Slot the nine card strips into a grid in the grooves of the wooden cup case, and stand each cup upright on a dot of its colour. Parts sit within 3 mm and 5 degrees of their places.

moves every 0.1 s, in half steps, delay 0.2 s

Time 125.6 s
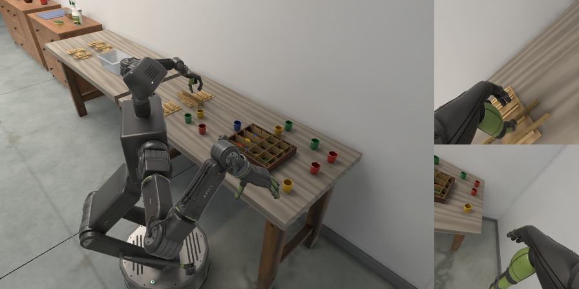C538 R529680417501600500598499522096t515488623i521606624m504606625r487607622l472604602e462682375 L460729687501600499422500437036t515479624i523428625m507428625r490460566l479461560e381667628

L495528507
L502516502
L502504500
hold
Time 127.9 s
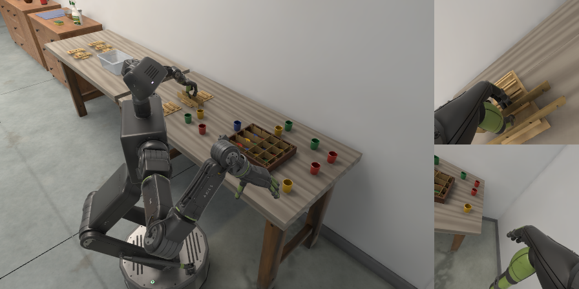C538 R529680417501600500598499522096t515488623i521606624m504606625r487607622l472604602e462682375 L456744691500600500426500433013t516468624i524441626m506440625r490460566l479461560e383669629

Lt500495500i500506500m500505500
Lt500495500i500501500m500505500
L500498500t500495500m501500500
Lt500495500m500499499
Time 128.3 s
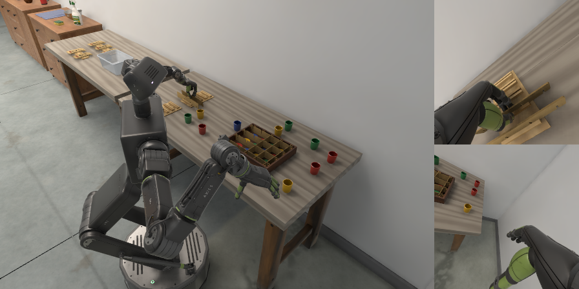C538 R529680417501600500598499522096t515488623i521606624m504606625r487607622l472604602e462682375 L456744691500600500426500433002t515463624i524446626m506445626r490460566l479461560e383669629

Lt500495498i499507498m500504498l500500499
Lt501490496i498510497m499509497r500500497l501500497
Lt502485493i497513495m499511495
Li497511496r500500497
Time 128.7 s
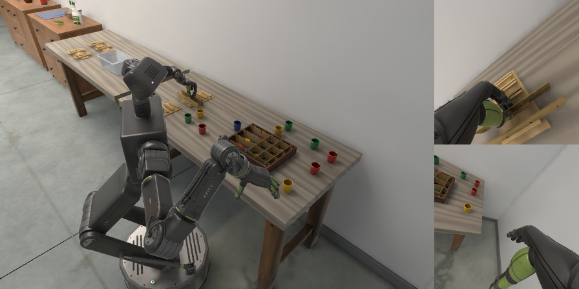C538 R529680417501600500598499522096t515488623i521606624m504606625r487607622l472604602e462682375 L456744691500600500426500433000t515460625i524446626m506445625r490460566l478461559e383669629

L500490498t502484494m499508496r500500497l501500497
L500482498
L500470498i498509496r500500497
L502460498r500500497l500500498
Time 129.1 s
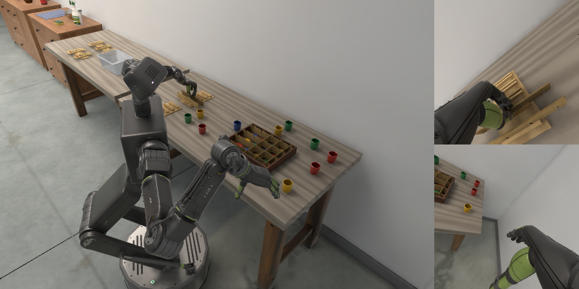C538 R529680417501600500598499522096t515488623i521606624m504606625r487607622l472604602e462682375 L456743691500600500426500433000t515461624i523447626m506447625r490460562l479461556e383669629

L502448500
L502442500
L502454498r500499498l500499498
L502470498
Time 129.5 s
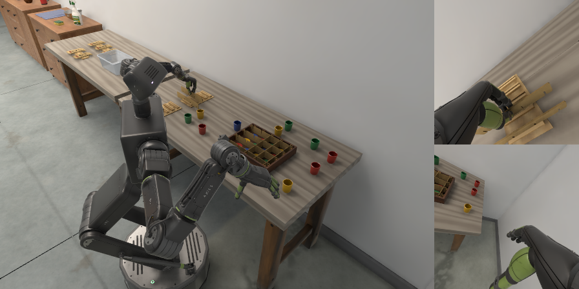C538 R529680417501600500598499522096t515488623i521606624m504606625r487607622l472604602e462682375 L456734691500600500426500433000t515461624i524448625m505448625r491460559l479461553e381667628

L502484500
Lr499499499l500499499
hold
hold
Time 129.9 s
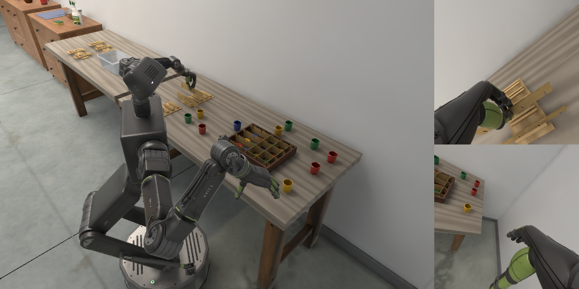C538 R529680417501600500598499522096t515488623i521606624m504606625r487607622l472604602e462682375 L456728691500600500426500433000t515461624i524448625m505448625r491460557l479460551e380667627

L509498492500502500500t502483493r500498500l500499500
L519496480500506500500
L534494463500512500500
L550492448502518500500
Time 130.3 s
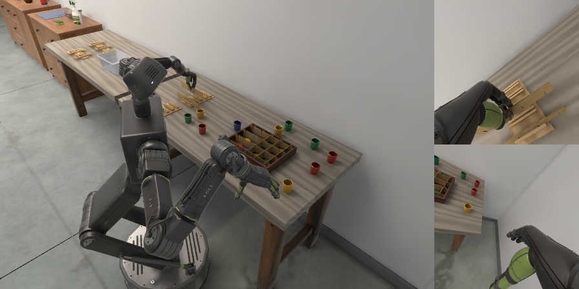C538 R529680417501600500598499522096t515488623i521606624m504606625r487607622l472604602e462682375 L458728689500600500425500434000t515460624i524448625m505447625r490458556l478458551e380667627

L561492434502522502500
L570490426500526500500
L573490422500528500500
L571490422502528500500e523516514
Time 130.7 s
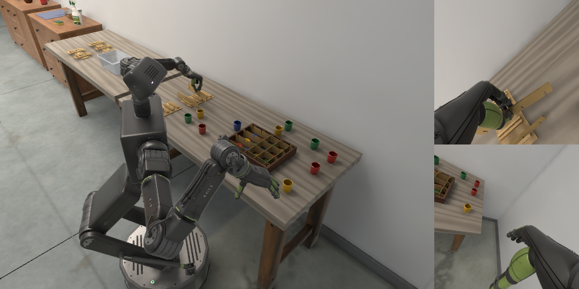C538 R529680417501600500598499522096t515488623i521606624m504606625r487607622l472604602e462682375 L470726675500600501415501447000t515460624i524448625m505447625r490457556l478458551e382667628

L569490422502528500500e530522517
L569490422500528500500
L569492420500528500500
L569492420500530500500
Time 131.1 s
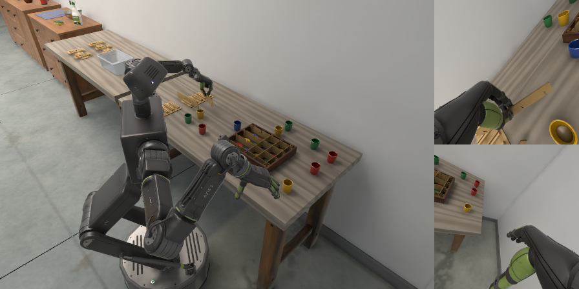C538 R529680417501600500598499522096t515488623i521606624m504606625r487607622l472604602e462682375 L485724658501600502406501467000t515460624i524448625m505447625r490457556l478458551e388671632

L567494419500532500500
L564496417502532500500
L562496416502532500500
L562496416500532498500
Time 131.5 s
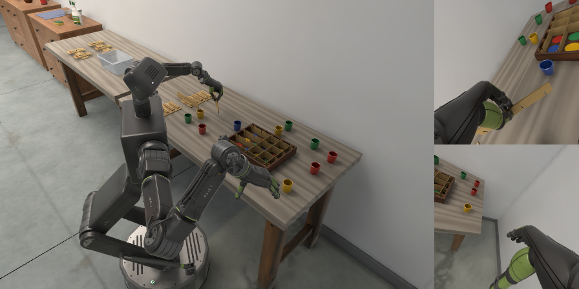C538 R529680417501600500598499522096t515488623i521606624m504606625r487607622l472604602e462682375 L500723640501600503401501490000t515460624i524448625m505447625r490457556l478458551e399676636

L560500416500534498500
L558500414502534500500
L557502412502534500500
L555502413500534500500e583526497
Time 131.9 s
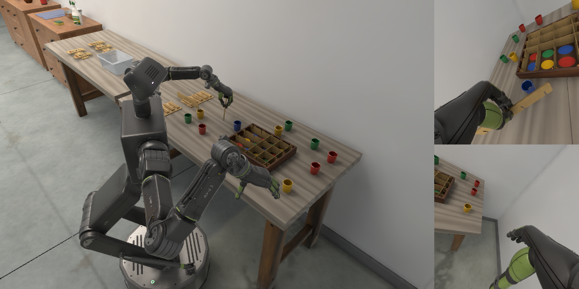C538 R529680417501600500598499522096t515488623i521606624m504606625r487607622l472604602e462682375 L513723621502600503401502515000t515460624i524448625m505447625r490457556l478458551e414684638

L555502413500534500500e580520494
L555502411502534500500
L553506411502534500500
L553506413500534498500
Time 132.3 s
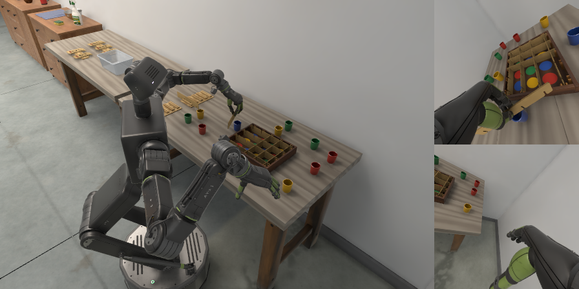C538 R529680417501600500598499522096t515488623i521606624m504606625r487607622l472604602e462682375 L525724601503600504409501540000t515460624i524448625m505447625r490457556l478458551e433689637

L553506413500534498500
L551506413502534500500
L543506425502532500500
L536504439500526498500
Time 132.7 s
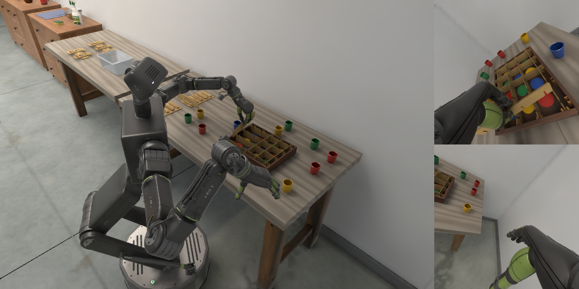C538 R529680417501600500598499522096t515488623i521606624m504606625r487607622l472604602e462682375 L537726582504600504422501563000t515460624i524448625m505447625r490457556l478458551e452694630

L522508464500514498500
L509514484
L499510496
hold
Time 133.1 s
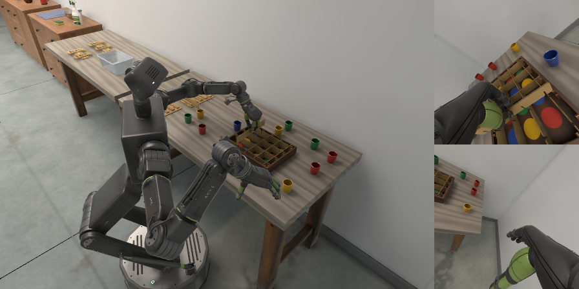C538 R529680417501600500598499522096t515488623i521606624m504606625r487607622l472604602e462682375 L543728572505600504431501572000t515460624i524448625m505447625r490457556l478458551e461696624

L498498502500500500500
hold
L498498500
hold
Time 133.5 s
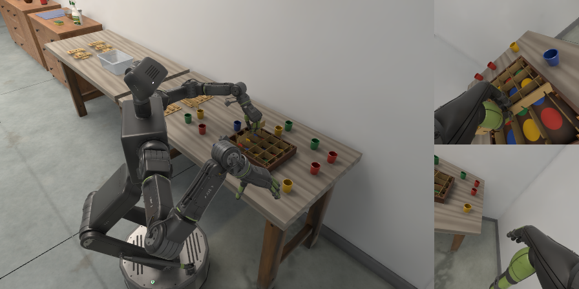C538 R529680417501600500598499522096t515488623i521606624m504606625r487607622l472604602e462682375 L543729572505600504431501572000t515460624i524448625m505447625r490457556l478458551e461696624

hold
L496498503
L494498503
L494498503
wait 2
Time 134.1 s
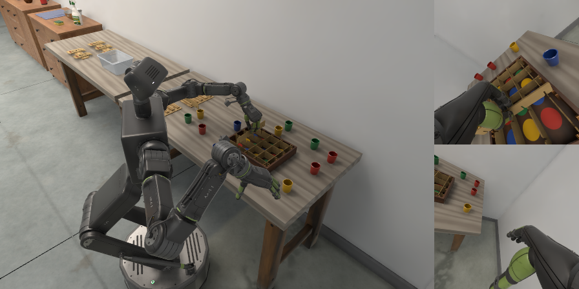C538 R529680417501600500598499522096t515488623i521606624m504606625r487607622l472604602e462682375 L542729572505600504431501572000t515460624i524448625m505447625r490457556l478458551e460696624

L498502502
L496504503498502498500
L496506503495502497500
L496506503
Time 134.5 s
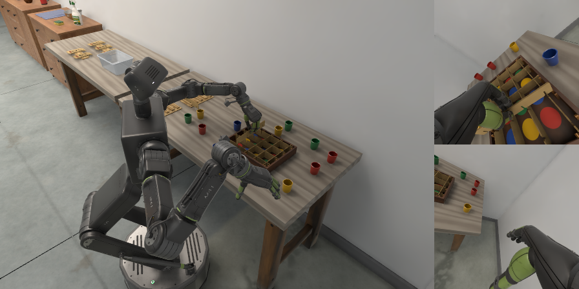C538 R529680417501600500598499522096t515488623i521606624m504606625r487607622l472604602e462682375 L542729572505600503431501572000t515460624i524448625m505447625r490457556l478458551e460697625

L496502503498500498500
hold
L498498500
hold
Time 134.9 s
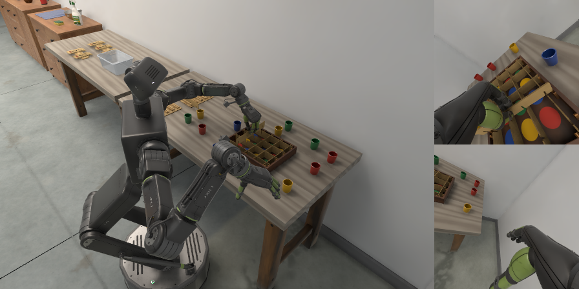C538 R529680417501600500598499522096t515488623i521606624m504606625r487607622l472604602e462682375 L542730572506600501431504573000t515460624i524448625m505447625r490457556l478458551e459698625

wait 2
L500500502
L500504502500502500500
L500508500
L498512500
L498516500
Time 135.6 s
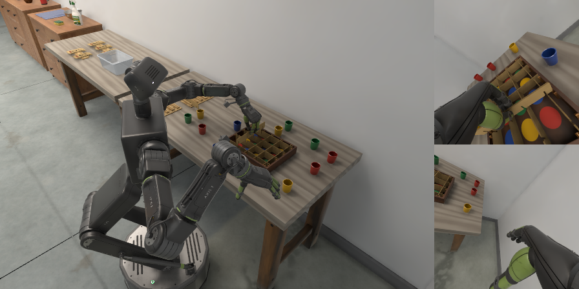C538 R529680417501600500598499522096t515488623i521606624m504606625r487607622l472604602e462682375 L542732572506600501432504573000t515460624i524448625m505447625r490457556l478458551e459698625

L498518502e500500500
L496512499
L493504497
L494508499498500502500
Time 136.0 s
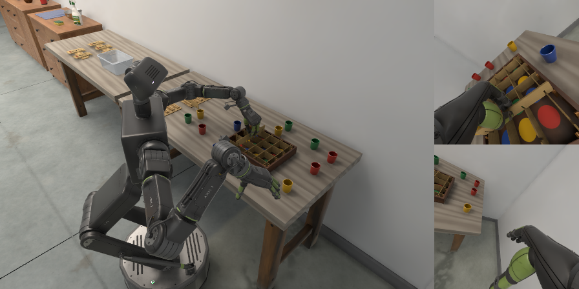C538 R529680417501600500598499522096t515488623i521606624m504606625r487607622l472604602e462682375 L542735572506600501432504573000t515460624i524448625m505447625r490457556l478458551e458699625

L496514503
L498522502497500505500
L500526502495500505500
L500524502
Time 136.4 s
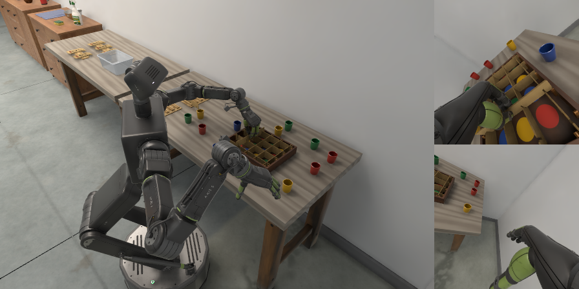C538 R529680417501600500598499522096t515488623i521606624m504606625r487607622l472604602e462682375 L542738572504600500432503573000t515460624i524448625m505447625r490457556l478458551e458700625

L500518502498500502500
L498508502
L498502502
hold
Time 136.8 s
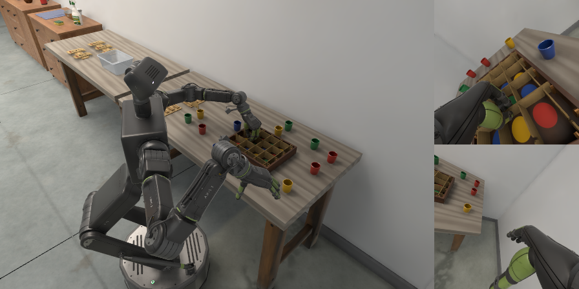C538 R529680417501600500598499522096t515488623i521606624m504606625r487607622l472604602e462682375 L542743572502600498432503573000t515460624i524448625m505447625r490457556l478458551e459702624

hold
Lt500492497i499504499m500504498
Lt501500500i500501500m500501500
L498500502498498500500t500502500i500498500m500498500
L498498502t500504500i500496500m500496500
L498488500t500510500i501488500m500488500r500501502l500501501
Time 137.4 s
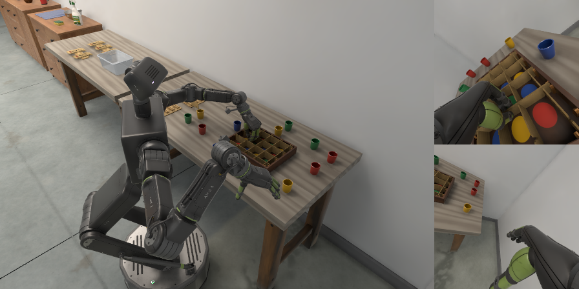C538 R529680417501600500598499522096t515488623i521606624m504606625r487607622l472604602e462682375 L543743573502600497431503572000t515462624i524447626m506447625r490457556l478458551e459702624

L498470500t500518500i500482500m500481500r500502504l500500503
L496446503t500513500m500485500r500501503l500501503
L490430510500498500500r500503504l501502506
L474440533500486500500m501498500r500501505
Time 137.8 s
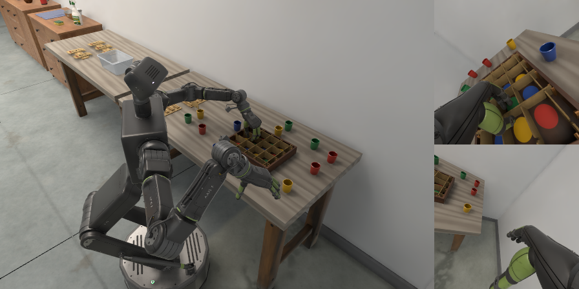C538 R529680417501600500598499522096t515488623i521606624m504606625r487607622l472604602e462682375 L542737573502600497431503572032t515477624i524430626m506429625r490459560l478459554e459700624

L454462561500476500500l500500503
L439480578500470500500r500499503l500500502
L434488585500466500500
L434490587500466502500r500500501e406472533
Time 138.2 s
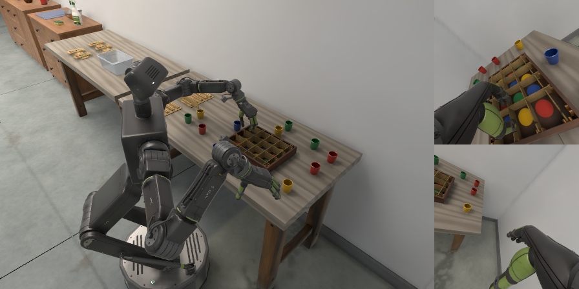C538 R529680417501600500598499522096t515488623i521606624m504606625r487607622l472604602e462682375 L534727584503600498420503560036t515479624i524428626m506428625r490460565l478460558e447695631

L436492587500466502500r500500501e401464528
L436492587500466502500
L434494587500466502500
L434496585498464500500
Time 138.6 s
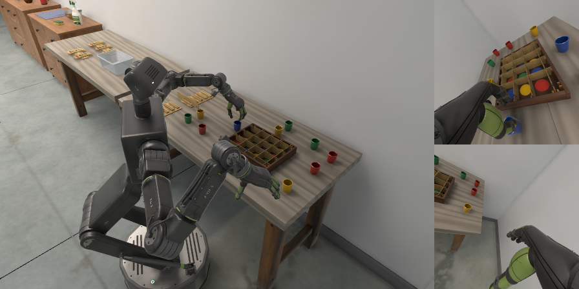C538 R529680417501600500598499522096t515488623i521606624m504606625r487607622l472604602e462682375 L520726604502600499407503538036t515479624i524428626m507428625r490460566l478461559e426688638

L436496585498464500500
L436496585500464502500
L434498585500466502500
L432500585500466502500
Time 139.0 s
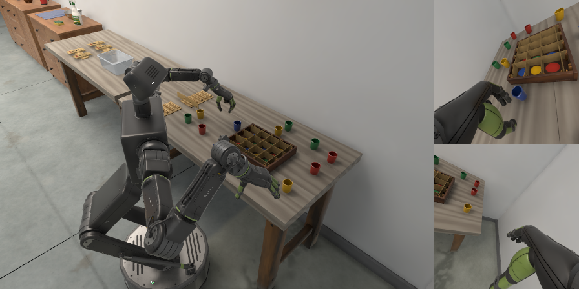C538 R529680417501600500598499522096t515488623i521606624m504606625r487607622l472604602e462682375 L506725623502600499401502511036t515479624i524428626m507428625r490460566l478461559e406680637

L432500583500466502500
L431502582500466502500
L431504582500466502500
L429504580500468502500
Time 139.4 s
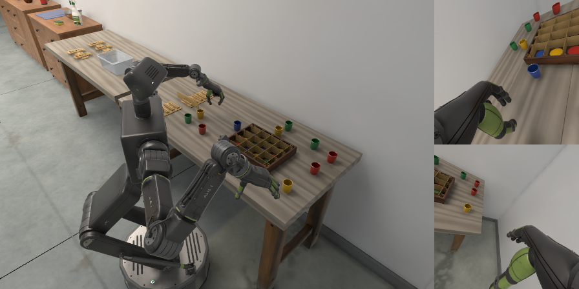C538 R529680417501600500598499522096t515488623i521606624m504606625r487607622l472604602e462682375 L491725641502600499401501485036t515479624i524428626m507428625r490460566l478461559e391671633

L427504578500468502500
L426504576500470500500e459482475
L426504576500470500500e465486478
L426504574500472502500e470488479
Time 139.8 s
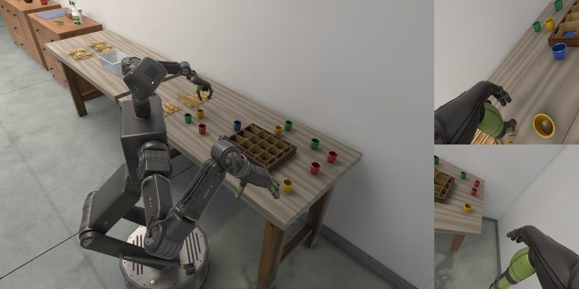C538 R529680417501600500598499522096t515488623i521606624m504606625r487607622l472604602e462682375 L475727659501600499408501462036t515479624i524428626m507428625r490460566l478461559e381665627

L424506575500472502500
L424508573500472502500
L427508568502472502500
L445522555502478502500
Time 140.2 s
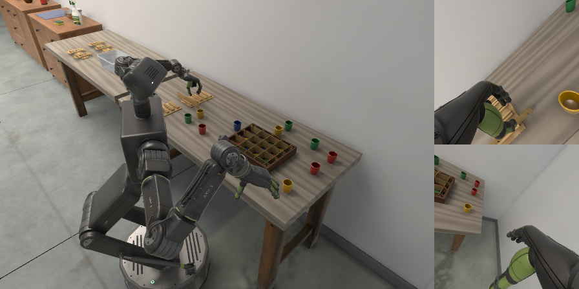C538 R529680417501600500598499522096t515488623i521606624m504606625r487607622l472604602e462682375 L458728675501600499418500442036t515479624i524428626m507428625r490460566l478461559e375663623

L462534537500486500500
L483536519500494500500
L495528507
L502516500
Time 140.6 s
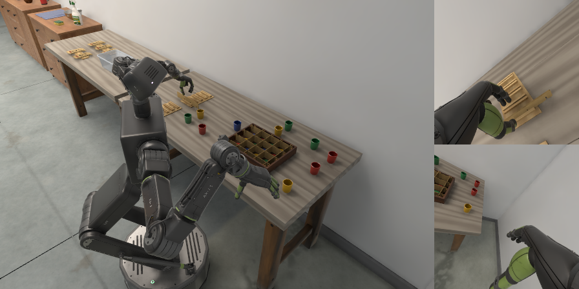C538 R529680417501600500598499522096t515488623i521606624m504606625r487607622l472604602e462682375 L448734684501600499426500433036t515479624i524428626m507428625r490460566l478461559e374663623

hold
hold
hold
hold
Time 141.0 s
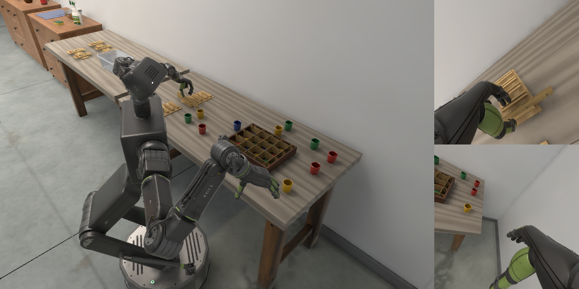C538 R529680417501600500598499522096t515488623i521606624m504606625r487607622l472604602e462682375 L448736684500600500425500433036t515479624i524428626m507428625r490460566l478461559e375664623

hold
L504498499
hold
L504500497
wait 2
L502506500500498500500t500497500i500505500m500504500
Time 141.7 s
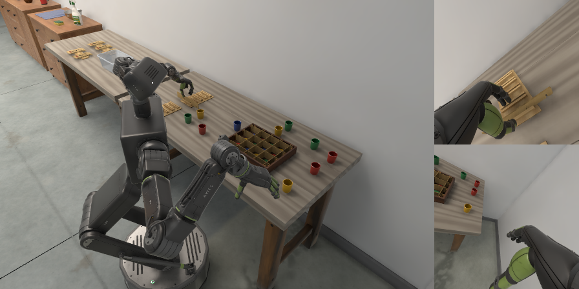C538 R529680417501600500598499522096t515488623i521606624m504606625r487607622l472604602e462682375 L449737684500600500425500433036t515479624i524428626m507428625r490460566l478461559e375663623

L502514498500496502500t500496500i500506500m500505500
L501524496t500496500i500506500m500505500
L500530498t500496500i500506500m500505500
L502526500t500497500i500506500m500505500
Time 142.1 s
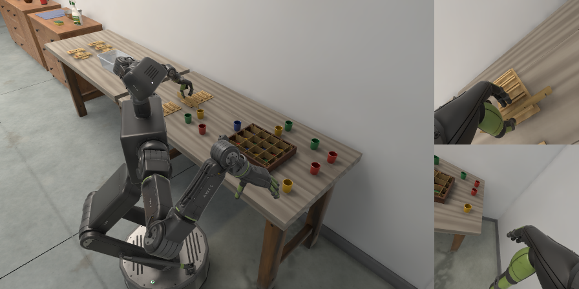C538 R529680417501600500598499522096t515488623i521606624m504606625r487607622l472604602e462682375 L449740684500600500427500432027t515475624i524433626m507432625r490460566l478461559e376663624

L502520500t500497500i500506500m500505500
Lt500497500i500506500m500505500
Lt500496500i500506500m500505500
Lt500496500i500507499m500505500
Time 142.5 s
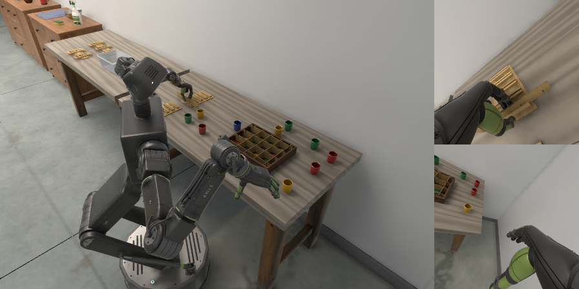C538 R529680417501600500598499522096t515488623i521606624m504606625r487607622l472604602e462682375 L449744684500600500427500432017t515472624i524440626m507438625r490460566l478461559e377664625

Lt500496500i500507499m500505500
Lt500496500i500502500m500505500
Lt500496501m500505500
Lt500496500m500505499
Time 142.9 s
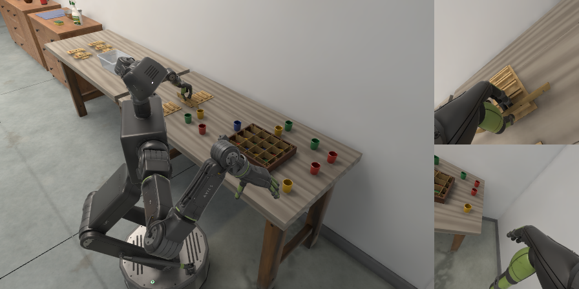C538 R529680417501600500598499522096t515488623i521606624m504606625r487607622l472604602e462682375 L449744684500600500427500432007t515467624i525445626m507444626r490460566l478461559e377664625

L500500498t500495500m500500499
Lt500494499
Lt500495500
Lt500495500i499501499
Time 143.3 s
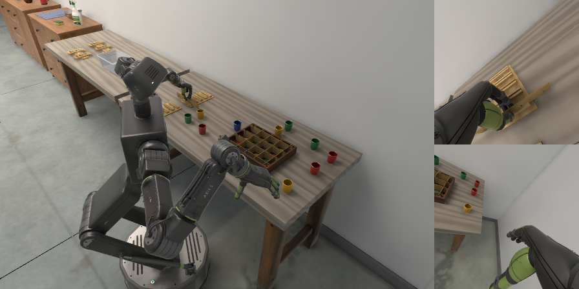C538 R529680417501600500598499522096t515488623i521606624m504606625r487607622l472604602e462682375 L449744684500600500427500432002t515461624i524445626m507445625r490460566l478461559e377664625

Lt500495498i498506498m499504498r500500499
L502498500t501490496i498509497m499507497r500500497l501500498
L502492500t502485493i498512496m499510496
L500482500r500500497l501500497
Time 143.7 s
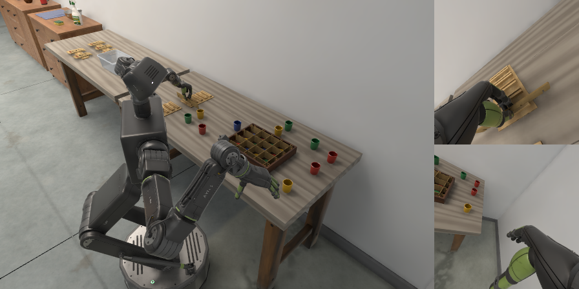C538 R529680417501600500598499522096t515488623i521606624m504606625r487607622l472604602e462682375 L449744684500600500427500432000t515459624i524445626m506445625r490460565l479461559e377664625

L500470498r500500497
L502460498t501484494r500500497l500500498
L502448500m500507497r500500497l500500498
L502440500r500500497l500500498
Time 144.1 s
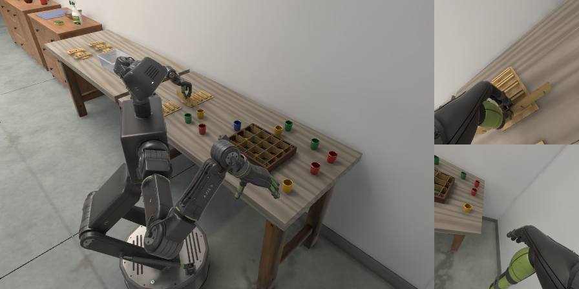C538 R529680417501600500598499522096t515488623i521606624m504606625r487607622l472604602e462682375 L448739684500600500427500432000t515460624i525447626m506446625r490460561l479460556e375663623

L502452500
L502470500i497508497r500499498l500499498
L502484500
hold
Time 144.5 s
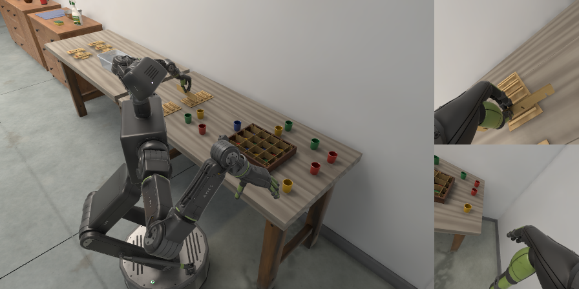C538 R529680417501600500598499522096t515488623i521606624m504606625r487607622l472604602e462682375 L448729684500600500427500432000t515459624i524447626m507446625r491460558l479460553e374661622

Lt502484494m498508496r499499499l500499498
hold
L504500499
L511498492500502500500r500499499
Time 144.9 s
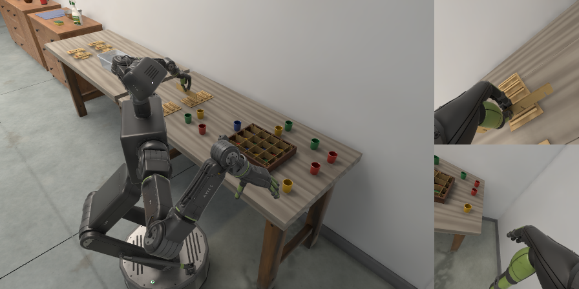C538 R529680417501600500598499522096t515488623i521606624m504606625r487607622l472604602e462682375 L448728684500600500427500432000t515459624i524447626m506446625r490459557l478459551e373661621

L523496482500508500500
L542492464500516500500
L559490447502522498500
L573490434502528498500
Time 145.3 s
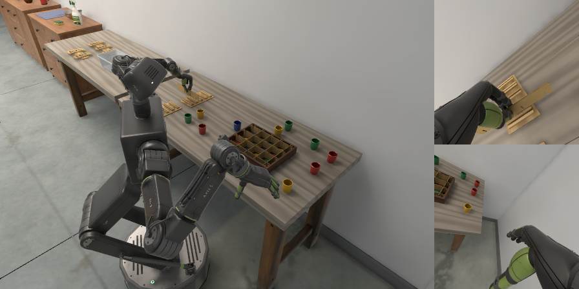C538 R529680417501600500598499522096t515488623i521606624m504606625r487607622l472604602e462682375 L453727679500600500423500437000t515459624i524447626m506446625r490458556l478459551e374661622

L580488427500532498500
L582488424500532500500e524522522
L582490424502532498500
L581490422502534498500
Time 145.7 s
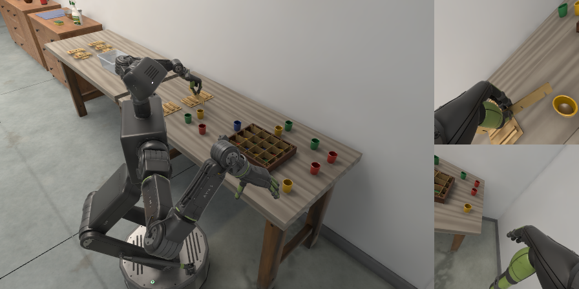C538 R529680417501600500598499522096t515488623i521606624m504606625r487607622l472604602e462682375 L470725664501600501410501456000t515459624i524447626m506446625r490458556l478459551e378664625

L577492421500536498500
L577492419500536498500
L574494417500536498500
L571498418500538498500
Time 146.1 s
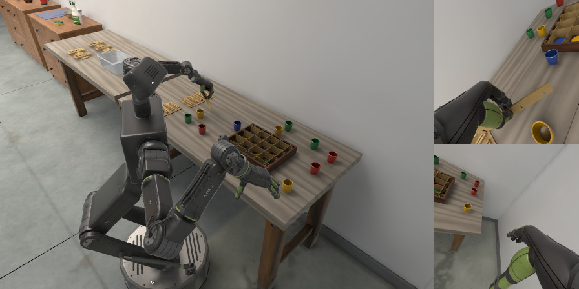C538 R529680417501600500598499522096t515488623i521606624m504606625r487607622l472604602e462682375 L487723646503600501402503481000t515459624i524447626m506446625r490458556l478459551e387669631

L569498418502538498500
L566498417502538498500
L564500417500538498500
L560504418499538496500
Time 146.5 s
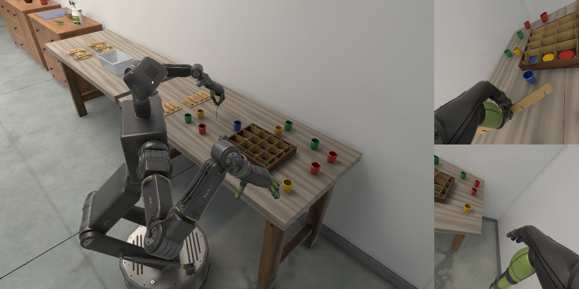C538 R529680417501600500598499522096t515488623i521606624m504606625r487607622l472604602e462682375 L502723628504600501401504510000t515459624i524447626m506446625r490458556l478459551e401677636

L558506418499538496500
L558506418502538498500
L556508417502538498500t501485494m500508495r500499499
L556510417500536498500e586530493
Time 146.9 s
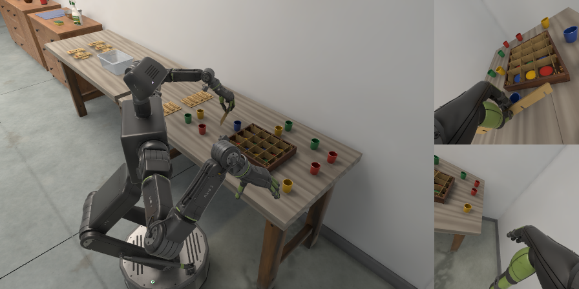C538 R529680417501600500598499522096t515488623i521606624m504606625r487607622l472604602e462682375 L515725609506600499408506538000t515459624i524447626m506446625r490458556l478459551e418686638

L554512419500536498500
L550510426502534498500
L541510436502530498500
L530506454500522498500
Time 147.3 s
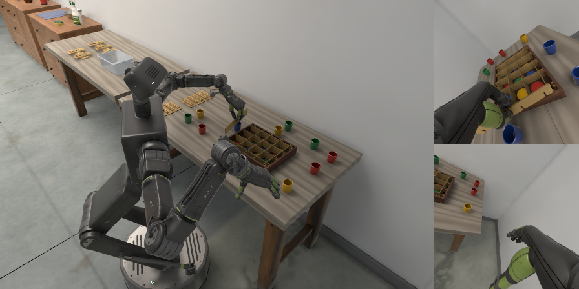C538 R529680417501600500598499522096t515488623i521606624m504606625r487607622l472604602e462682375 L527727591507600498422506562000t515459624i524447626m506446625r490457556l478459551e437693635

L517504472500514498500
L506500489
hold
hold
